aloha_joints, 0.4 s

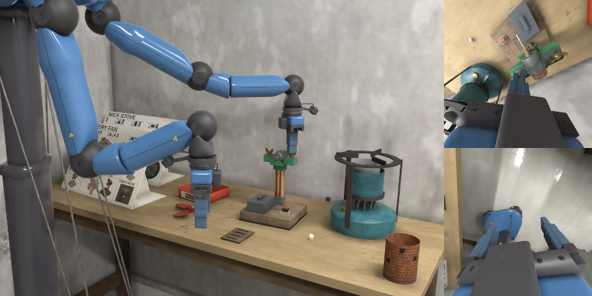R joints 12 5 110 0 -115 -12, 444 -293 210, 0 0 -100, 0 -100 0, 94. L joints 4 53 38 0 -90 -167, 711 261 243, 2 -1 -100, -30 95 -1, 2. Torso joints 845. Base. Camera 541 -1464 666, -4 97 -24, 100 4 0
[0.075, 0.919, 0.669, 0.007, -1.572, -2.913, 0.02, 0.210, 0.088, 1.925, 0.000, -2.011, -0.210, 1.00, 0.845, 0.000, 0.000, 0.000]

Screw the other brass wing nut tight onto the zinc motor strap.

[0.075, 0.922, 0.665, 0.007, -1.572, -2.915, 0.26, 0.210, 0.088, 1.925, 0.000, -2.010, -0.210, 1.00, 0.845, 0.000, 0.000, 0.000]
